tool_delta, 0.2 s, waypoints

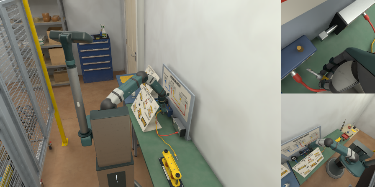R 201 1131 1540, -20 79 58, 32 62 -72, 8, tips 14 33 125, 25 55 125, 7 57 125. Base. Camera 1234, 0 52 86, 100 0 0

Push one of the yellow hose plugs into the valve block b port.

R501517515500509511492t504525491i496487494m498487493 B500500500
